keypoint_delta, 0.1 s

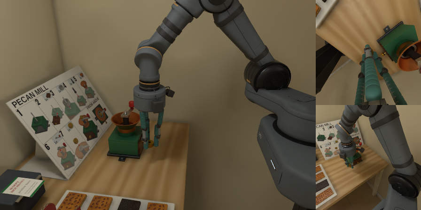R -27 453 674, -1 100 0, -99 -1 11, 27. Camera 544, 0 42 91, 100 0 0

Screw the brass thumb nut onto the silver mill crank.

R481453517476499507529500498
